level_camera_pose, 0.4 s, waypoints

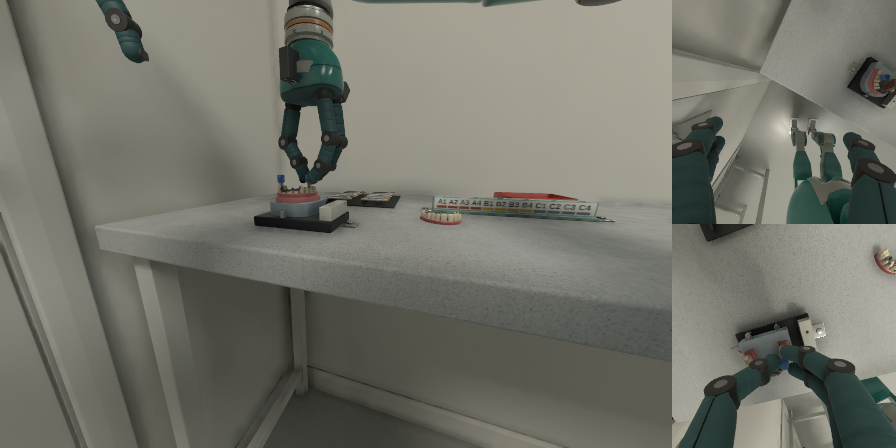R -35 4 322, -1 100 0, 84 1 -55, 3, tips 0 -12 146, 12 4 144, -12 11 147. L -267 -114 239, 0 100 0, 99 0 10, 126, tips 0 75 145, 12 -74 147, -12 -74 147. Base. Camera 79, 0 24 97, 100 0 0
R491501331499600500584501445003t500500500i500500500m500500500 L433472310500600500599500510126t500500500i500500500m500500500 B500500500

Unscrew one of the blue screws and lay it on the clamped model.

R491501330499600500582501443011t500498500i500508502m500503500
